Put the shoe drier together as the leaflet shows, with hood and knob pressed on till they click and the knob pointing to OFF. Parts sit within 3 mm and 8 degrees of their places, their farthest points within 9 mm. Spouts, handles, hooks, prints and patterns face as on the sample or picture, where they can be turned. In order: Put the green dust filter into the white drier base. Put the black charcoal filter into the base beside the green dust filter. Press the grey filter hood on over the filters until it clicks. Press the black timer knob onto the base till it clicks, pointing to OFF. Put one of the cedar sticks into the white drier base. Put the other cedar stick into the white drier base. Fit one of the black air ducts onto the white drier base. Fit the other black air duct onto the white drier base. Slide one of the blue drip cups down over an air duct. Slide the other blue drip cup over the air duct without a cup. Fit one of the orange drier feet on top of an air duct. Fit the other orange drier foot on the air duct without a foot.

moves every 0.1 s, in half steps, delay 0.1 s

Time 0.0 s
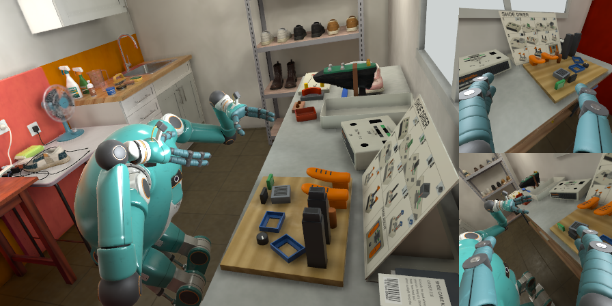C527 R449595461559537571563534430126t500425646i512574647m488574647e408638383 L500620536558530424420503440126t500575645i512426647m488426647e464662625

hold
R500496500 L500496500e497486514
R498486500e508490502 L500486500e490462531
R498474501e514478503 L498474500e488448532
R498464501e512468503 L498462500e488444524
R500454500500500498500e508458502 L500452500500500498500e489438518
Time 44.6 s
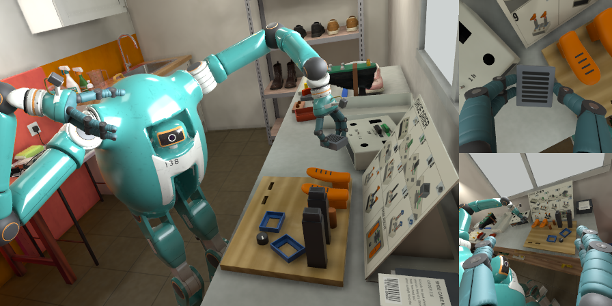C527 R419552432592537515502534406126t500425646i512574647m488574647e340598404 L562630501513598484421500438052t500534645i512465646m488465646e533552578

L578498542500464498500
L577498540500464498500e501500496
L577498540500464500500e502500490
L577498540500464500500
L578500542500464498500
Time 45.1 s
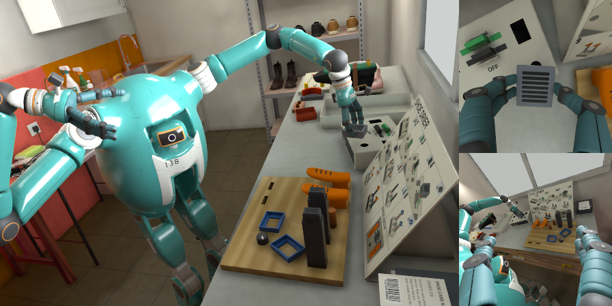C527 R419552432592537515502534406126t500425646i512574647m488574647e340598404 L581630511517598489444501417052t500534645i512465646m488465646e533553579

L578500542500464498500
L576502542500464500500
L567506536500468500500
L558510531500472500500
L540514520500480498500
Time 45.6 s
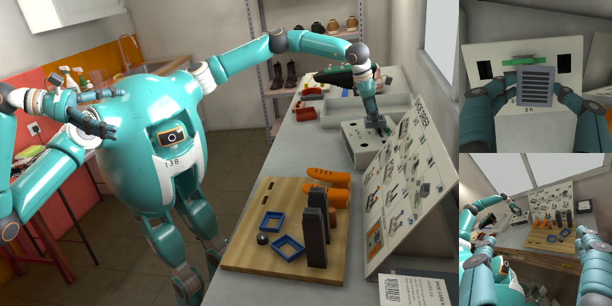C527 R419552432592537515502534406126t500425646i512574647m488574647e340598404 L603630524520598496477501403052t500534645i512465646m488465646e535557572

L526516513500488498500
L511510505
L503504503
hold
hold
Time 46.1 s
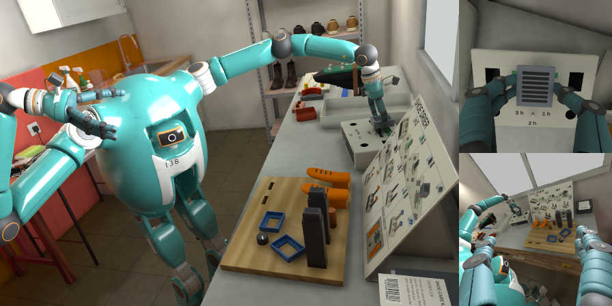C527 R419552432592537515502534406126t500425646i512574647m488574647e340598404 L609633527521598498487501401052t500534645i512465646m488465646e536561568

hold
L500504500502500500500
L500510500
L500514498502500500500
L500514500
L500516500
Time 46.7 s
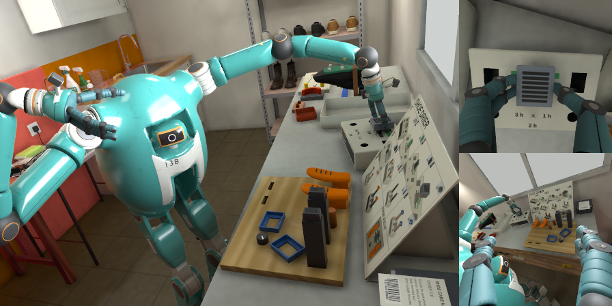C527 R419552432592537515502534406126t500425646i512574647m488574647e340598404 L609635527520598500487502401052t500534645i512465646m488465646e537562567

L500516502
L500516500
L500516498
L500516498
L500516500
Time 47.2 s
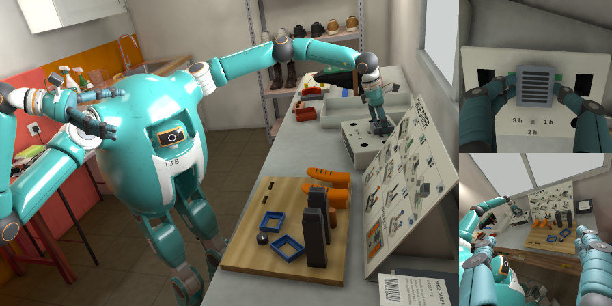C527 R419552432592537515502534406126t500425646i512574647m488574647e340598404 L610639527521598500487502401052t500534645i512465646m488465646e537564567

L500522500
L500528500
L500530500
L500536500
L500536500501500502500
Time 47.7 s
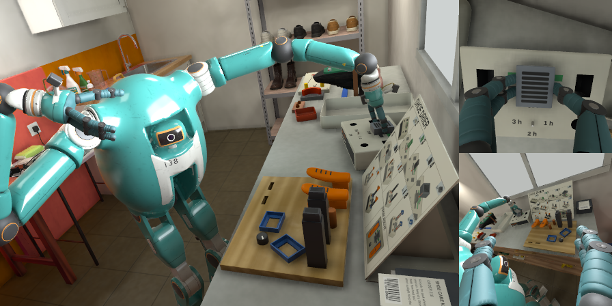C527 R419552432592537515502534406126t500425646i512574647m488574647e340598405 L610640527522598499488502401052t500534645i512465646m488465646e537564567

L500534500
L500526500
L500516502
L500508502
L500502500
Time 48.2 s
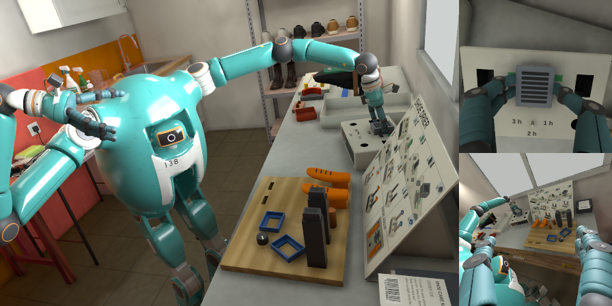C527 R419553432591537515502534406126t500425646i512574647m488574647e340598404 L609640527521598500488502401052t500533644i512464646m488464646e537564567

L500500500
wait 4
L500500500
L500496500
hold
hold
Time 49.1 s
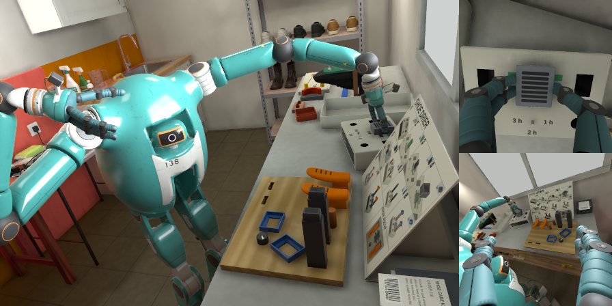C527 R419552432592537515502534406126t500425646i512574647m488574647e340598404 L609639527520598500487503401052t500534645i512465646m488465646e537564567

hold
Lt500484496i500513498m500513498
Lt500499500i500500501m500500501
Lt500501500i500499500m500499500
Lt500502500i500498500m500498500
Lt500503499i500497499m500497499
Lt500507500i500494500m500494500
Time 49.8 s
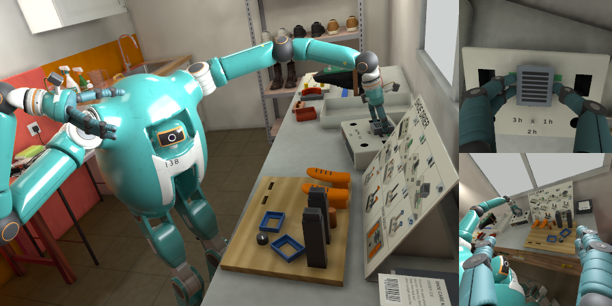C527 R419552432592537515502534406126t500425646i512574647m488574647e340598404 L610639527521598500488502401057t500536645i512462647m488462647e537564567

Li500495500m500495500
Lt500505501i500497500m500497500
hold
hold
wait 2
L496484499
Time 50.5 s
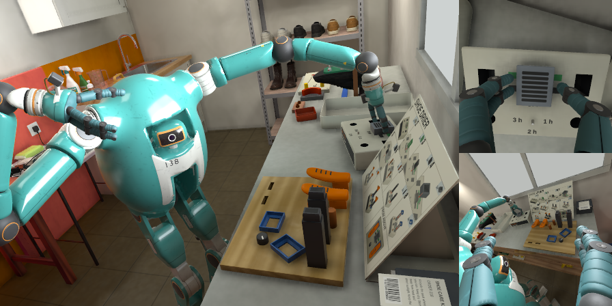C527 R419552432592537515502534406126t500425646i512574647m488574647e340598404 L610639527521598500488502401069t500544645i512457647m488457647e537564567

L492464498t500496500i500504500m500504500e496474507
L481450487500494500500t500488500i500512500m500512500
L463452474500486502500t500488500i500512500m500512500
L442468452497476503500t500496500i500503500m500503500
L425492438497468503500t500492498i500506499m500506499
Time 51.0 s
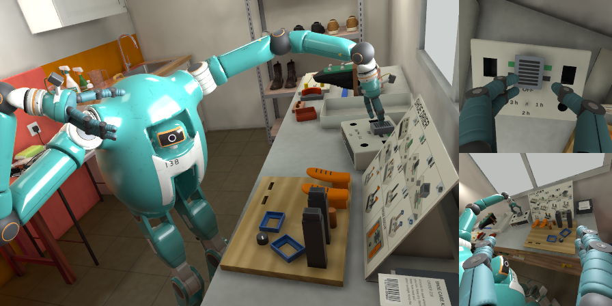C527 R419552432592537515502534406126t500425646i512574647m488574647e340598404 L604629523520598501495502400049t500534646i512467647m488467647e536557569

L419504428497466503500t500497500i500504500m500504500
L417506428497466505500t500492499i500506499m500506499
L417506428497464505500t500482495i500514497m500514497e497484470
L417506428495464505500t500496500i500503500m500503500
L415508427495464505500t500505502i500498501m500498501
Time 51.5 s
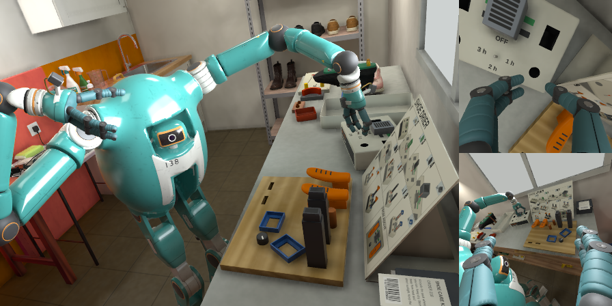C527 R419552432592537515502534406126t500425646i512574647m488574647e340598404 L581630504516599503526499403026t500520643i512477645m488477645e535553565

L415510429497464505500
L417508429497466505500
L419506428495466505500
L417506428495464503500t500501500e494492443
L415506427495464503500e489488437
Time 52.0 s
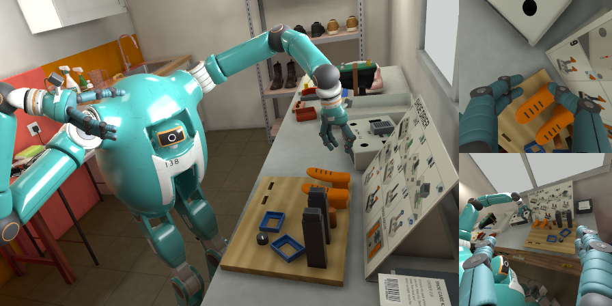C527 R419552432591537515502534406126t500425646i512574647m488574647e340598404 L559632484512599504556496417039t500529646i512472646m488472646e535552553

L417508429497464505500
L419506430497464505500
L419510430495466505500
L417508429495466503500
L417506429495464503500
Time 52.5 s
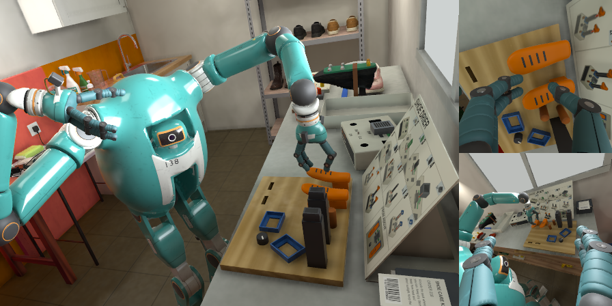C527 R419552432591537515502534406126t500425646i512574647m488574647e340598404 L536634465507600503580496439039t500529646i512472646m488472646e531551536

L415506427495464505500
L417508428495466505500
L417508429497466505500e460504428
L417508429497466505500
L417508429495464503500
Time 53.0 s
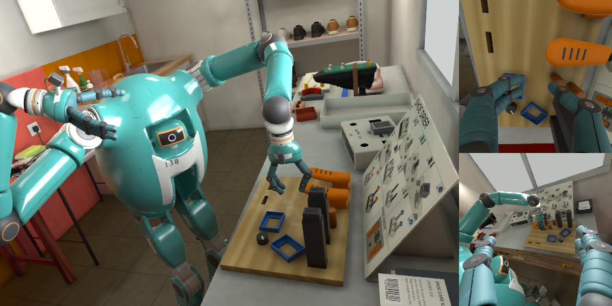C527 R419552432591537515502534406126t500425646i512574647m488574647e340598404 L513636446503600501595498468039t500529646i512472646m488472646e523552517

L419512430495464503500
L420516432495466503500
L430528441495472503500
L444536453497478503500
L466540471497486503500
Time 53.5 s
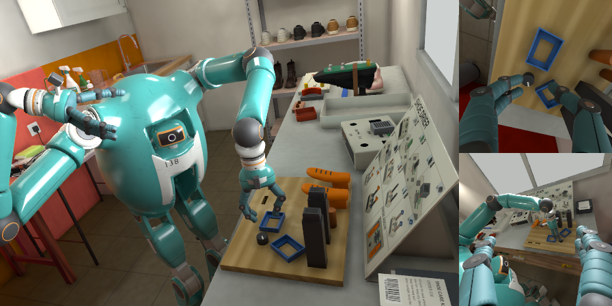C527 R419552432592537515502534406126t500425646i512574647m488574647e340598404 L493641428500600498600499498039t500529646i512472646m488472646e509557499

L485534488498494501500
L497520497
hold
hold
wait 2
L506514500
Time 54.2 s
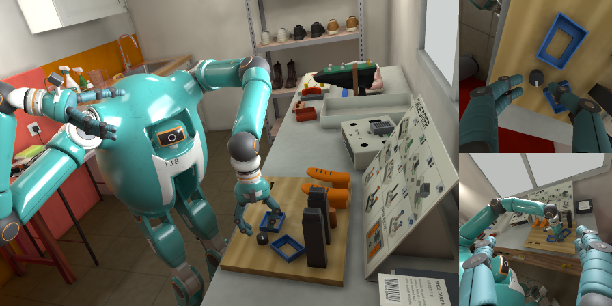C527 R419552432592537515502534406126t500425646i512574647m488574647e340598404 L489647425500600497600501502039t500529646i512472646m488472646e505562495

L509530498t500499500
L507536498t500495499i500503500m500503500
L502530499t500499500i500500501m500500501
L500518500t500495499i500503500m500503500
Lt500501500i500501500m500501500
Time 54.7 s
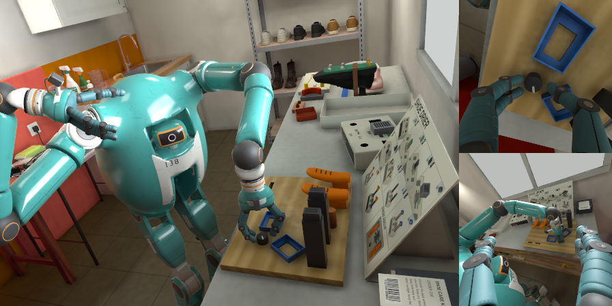C527 R419552432591537515502534406126t500425646i512574647m488574647e340598404 L491653425500600497600501502036t500526645i512473647m488473647e505566494

hold
Lt500497500i500504500m500504500
Lt500492500i500508500m500508500
Lt500493498i500506498m500506498
Lt500498500i500503500m500503500
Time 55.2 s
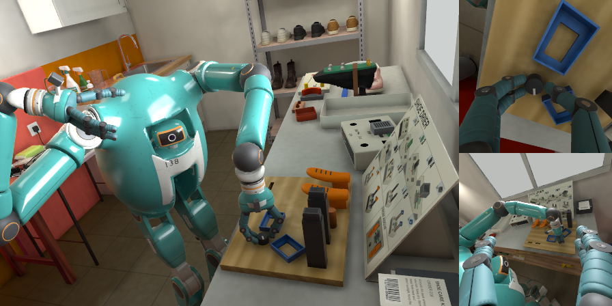C527 R419552432592537515502534406126t500425646i512574647m488574647e340598404 L491654425500600497600500502028t500523645i512477647m488477647e505567494

Lt500496499i500504499m500503499
Lt500485495i500512497m500511497
Lt500475489i500520493m500520493
Lt500472486i500522491m500522491
L500498500i500522491m500522491
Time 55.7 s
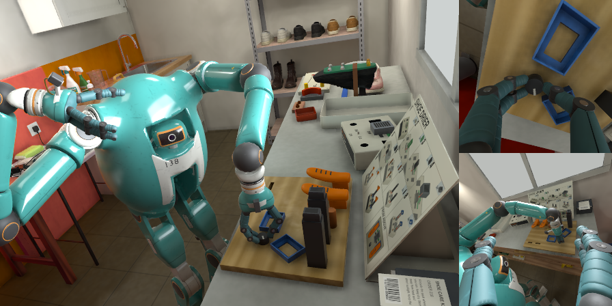C527 R419552432592537515502534406126t500425646i512574647m488574647e340598404 L491654425500600497600500502020t500519645i512481646m488481646e505567494

L500484500i500522491
L500464500
L502440500
L505426505500498500500
L524424527500490500500
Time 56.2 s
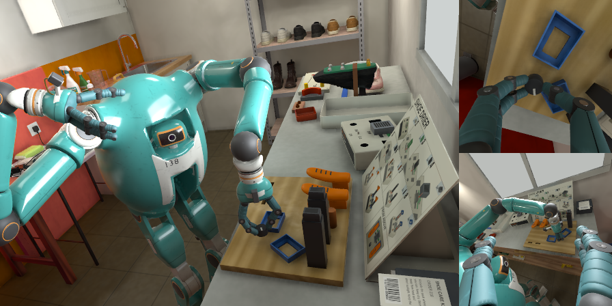C527 R419552432592537515502534406126t500425646i512574647m488574647e340598404 L491645425500600497600500503020t500518644i512481646m488481646e506562495

L545436549500484500500
L562458565500478500500
L568478573500474500500
L572492576502472500500e546470569
L572498574502472500500
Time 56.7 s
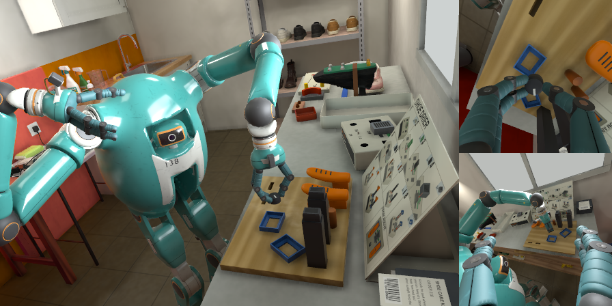C527 R419552432592537515502534406126t500425646i512574647m488574647e340598404 L505632440501600497598500521020t500518644i512481646m488481646e517550510

L572500574500472500500
L574498576500472500500
L572500576502474500500
L572502576502474500500
L574500576500472500500
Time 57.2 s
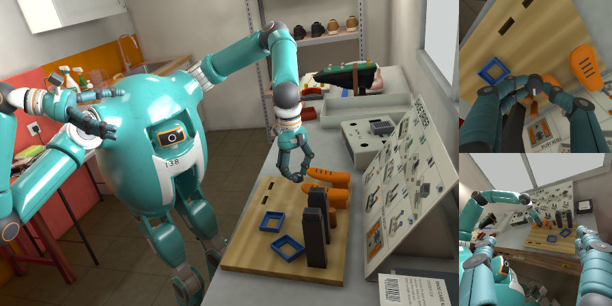C527 R419552432592537515502534406126t500425646i512574647m488574647e340598404 L523632459501600497590500543020t500518644i512481646m488481646e527545529

L574500576500472498500
L572500576502472499500
L572500576502472500500e510498566
L572500574500474500500e507498564
L574500574500474500500e505502561
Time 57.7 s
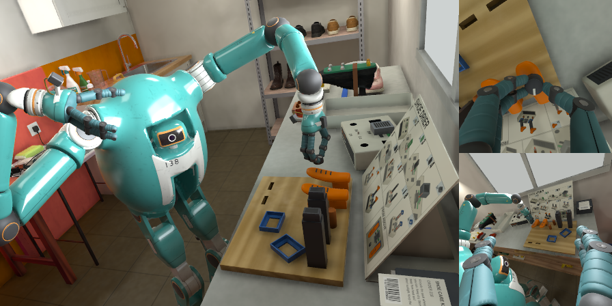C527 R419552432592537515502534406126t500425646i512574647m488574647e340598404 L544632481502600498574500567020t500518644i512481646m488481646e532545549

L574500576500472500500e504504559
L572500576500472498500
L572498574500472498500
L572498576502472500500
L572502576502472500500
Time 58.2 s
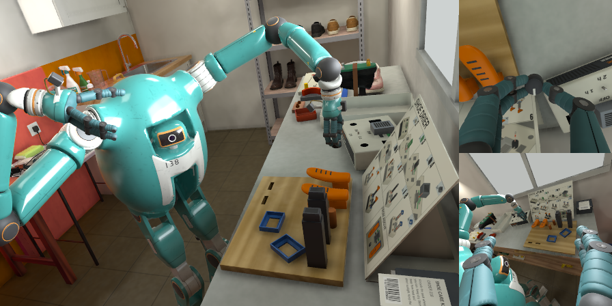C527 R419552432592537515502534406126t500425646i512574647m488574647e340598404 L562632500503600498557500582020t500518644i512481646m488481646e533546565

L574500574500474500500
L574502576500474500500
L570502573500474498500
L562506565500476498500e499508514
L552510554500480500500e501508502
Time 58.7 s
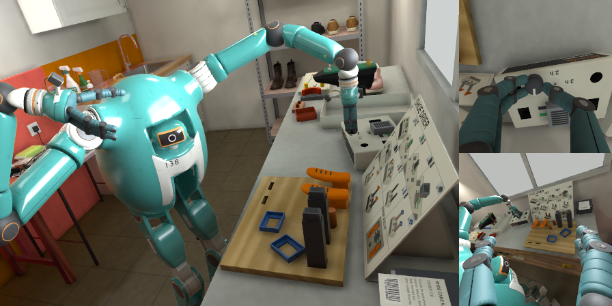C527 R419552432592537515502534406126t500425646i512574647m488574647e340598404 L583633522503600500532499595020t500518644i512481646m488481646e533550574

L538516538500486500500
L521520522500492498500
L509510506500496498500
hold
hold
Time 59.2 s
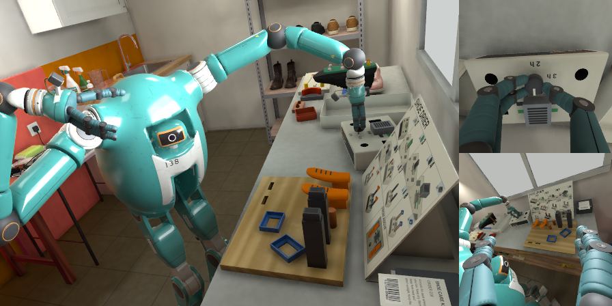C527 R419552432592537515502534406126t500425646i512574647m488574647e340598404 L590636530503600500523499597020t500518644i512481646m488481646e534552574

hold
L500500500
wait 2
L500504502497500503500t500474488i500523490
L501508504496498507500
L501512504498498508500
L500514502
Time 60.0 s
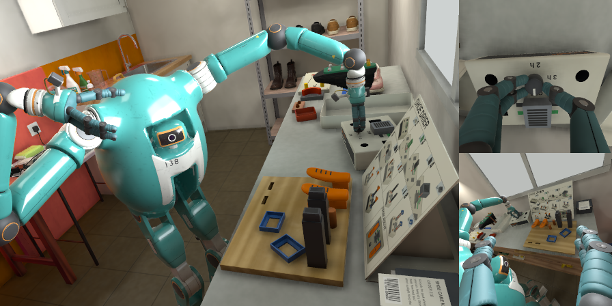C527 R419552432592537515502534406126t500425646i512574647m488574647e340598404 L590636530502600499523501597020t500518644i512481646m488481646e534553574

L500516502500500502500
L500516502
L500516500
L500514498
L500520500
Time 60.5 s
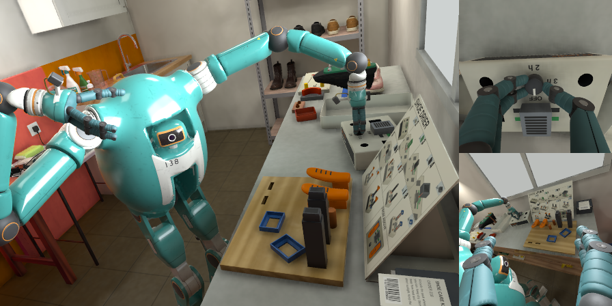C527 R419552432592537515502534406126t500425646i512574647m488574647e340598404 L590640530499600498522502597020t500518644i512481646m488481646e535555573

L500526500
L500532500t500473486i500522491
L500534500
L500534500
hold
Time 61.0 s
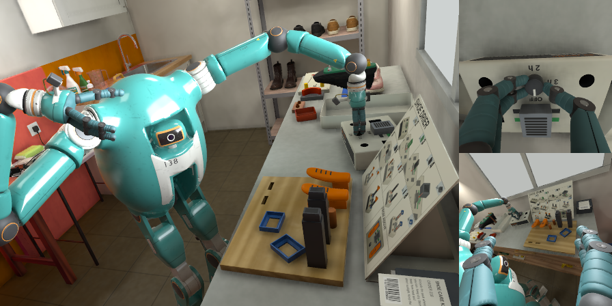C527 R419552432592537515502534406126t500425646i512574647m488574647e340598405 L590641530500600498522502598020t500519644i512481646m488482645e535556572

L500524500
L500516500
L500508500
L500500500
hold
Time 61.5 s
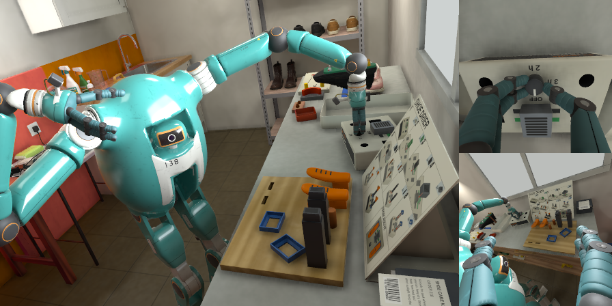C527 R419553432591537515502534406126t500425646i512574647m488574647e340598404 L590640530499600498522502597020t500519644i512482646m488482645e535555573

hold
hold
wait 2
L500498500
L500496500
hold
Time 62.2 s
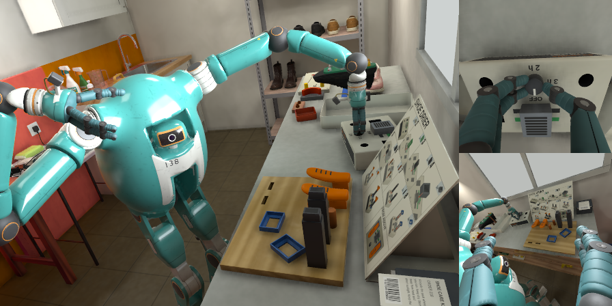C527 R419552432592537515502534406126t500425646i512574647m488574647e340598404 L590640530499600498522502597020t500519644i512481646m488482646e535555573

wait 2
Lt500486495i500512496m500511496
Lt500501500i500501500m500501500
Lt500501500i500499500m500499500
Lt500502500i500497500m500497500
Lt500502500i500497500m500496500
Lt500505500i500494500m500494500
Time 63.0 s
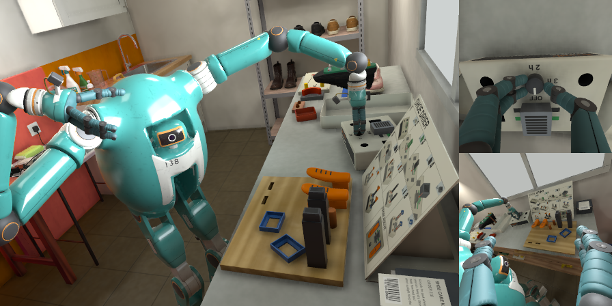C527 R419552432592537515502534406126t500425646i512574647m488574647e340598404 L590640530499600498522502597025t500521644i512479647m488480646e534555573

Lt500506500
Lt500505501m500496500
hold
Li500499500
L498492500
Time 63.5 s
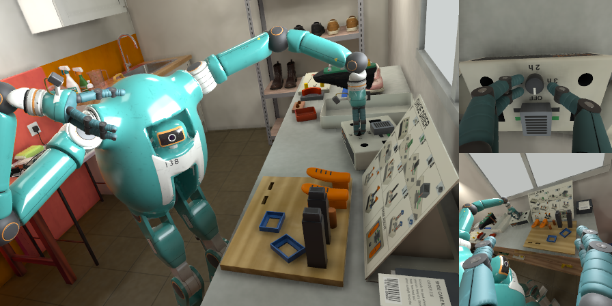C527 R419552432592537515502534406126t500425646i512574647m488574647e340598404 L590640530499600498522502597037t500528645i512473647m488473646e535555573

L498474500
L491464487499508498500t500498500i500502500m500501500
L476470465495518497500t500494498i500505499m500504499
L462480445493528496500t500498500i500502500m500501500
L454490437493532494500t500501500i500499500
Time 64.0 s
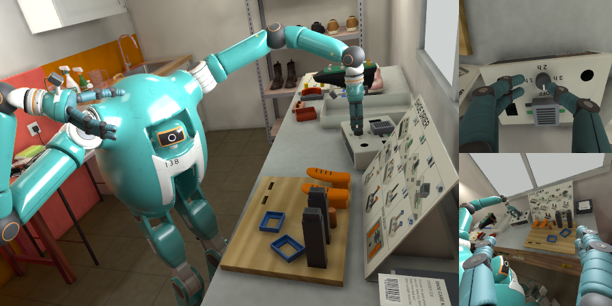C527 R419552432592537515502534406126t500425646i512574647m488574647e340598404 L587634527500600496528503596034t500526645i512475646m488474646e533552575

L451496432491534494500i500498501
L451498432491536494500i500499500e498488491
L452498430489536493500e500488485
L452498430489536493500
L450498430491536496500
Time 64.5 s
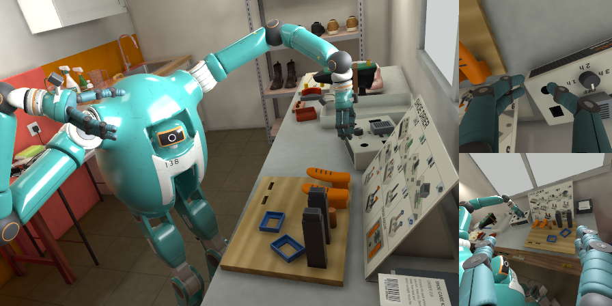C527 R419552432592537515502534406126t500425646i512574647m488574647e340598404 L574632507504599487560508580035t500527645i512475647m488474646e533549573

L450498430491536496500
L451498432491536494500
L451498432489536493500
L451498432489536495500
L452498430491536496500
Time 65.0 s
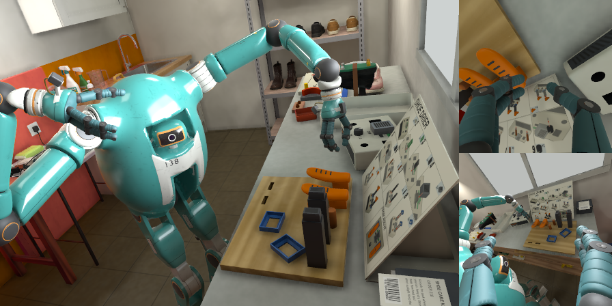C527 R419552432592537515502534406126t500425646i512574647m488574647e340598404 L560631487503597477584510554035t500527645i512475646m488474646e534549567

L454498431491534494500e502498461
L452498430489534493500e501496457
L451496432489536493500e502504459
L451498432491536494500e502508459
L452498430491536494500e499508454
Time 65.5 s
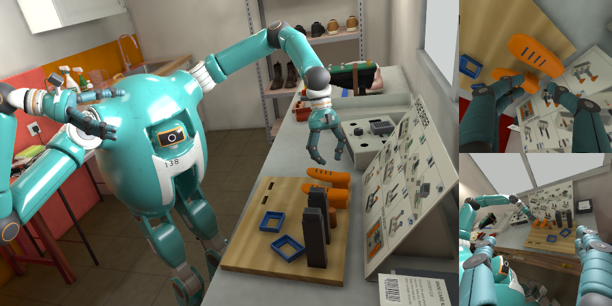C527 R419552432591537515502534406126t500425646i512574647m488574647e340598404 L548631470499595469596509526035t500527645i512475646m488474646e534549557

L452498430489534495500
L454500431489534495500
L453508432491536494500
L455512433491534494500
L461524443491528496500
